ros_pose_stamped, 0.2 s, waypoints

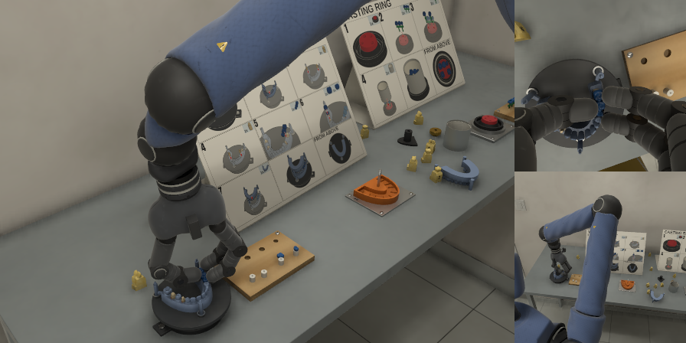R 578 139 52, 1 -13 -99, -13 -98 13, 3, tips 0 -14 159, 15 11 160, -15 12 160. Base. Camera -38 364 658, 75 -39 -54, -47 -88 -1
pose: {position: {x: 0.5784, y: 0.1395, z: 0.0521}, orientation: {x: 0.996, y: -0.065, z: 0.008, w: 0.064}}
gripper: {position: 0.0029}
thumb: {thumb_x: 0.0000, thumb_y: -0.0139, thumb_z: 0.1585}
index: {index_x: 0.0152, index_y: 0.0109, index_z: 0.1604}
middle: {middle_x: -0.0152, middle_y: 0.0121, middle_z: 0.1602}
base: {forward: 0.0000, left: 0.0000, turn_left: 0.000}

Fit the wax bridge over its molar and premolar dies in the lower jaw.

pose: {position: {x: 0.5784, y: 0.1396, z: 0.0520}, orientation: {x: 0.996, y: -0.065, z: 0.007, w: 0.064}}
gripper: {position: 0.0000}
thumb: {thumb_x: 0.0000, thumb_y: -0.0128, thumb_z: 0.1579}
index: {index_x: 0.0152, index_y: 0.0094, index_z: 0.1597}
middle: {middle_x: -0.0152, middle_y: 0.0109, middle_z: 0.1593}
